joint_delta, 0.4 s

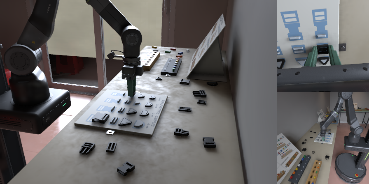R joints -22 36 102 0 43 22, 471 95 31, 0 0 -100, 1 100 0, 27. Torso joints 395. Base. Camera 737 -823 457, -23 88 -41, 97 25 0

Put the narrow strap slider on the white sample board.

R500508504499486500489 B500500500
